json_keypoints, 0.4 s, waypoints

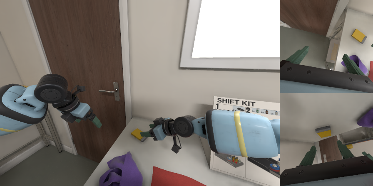R 615 121 76, 30 76 -57, -93 37 0, 68. L 493 371 150, 42 1 -91, 1 -100 0, 110. Base. Head 19 20. Camera 234 31 423, 89 31 -34, 33 -95 0
{"right": {"points": [579.3, 29.2, 144.2, 656.2, 104.6, 75.5, 574.6, 136.9, 75.7]}, "left": {"points": [442.1, 370.0, 258.5, 493.6, 305.9, 149.5, 492.1, 435.9, 150.0]}, "base": [0.0, 0.0, 0.000], "head": [0.333, 0.350]}

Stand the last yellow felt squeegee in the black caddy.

{"right": {"points": [592.3, 59.1, 84.7, 670.5, 133.2, 15.9, 589.3, 166.6, 15.7]}, "left": {"points": [442.3, 369.4, 258.8, 493.7, 305.3, 149.8, 492.1, 435.3, 150.1]}, "base": [-0.2, 0.0, 0.000]}
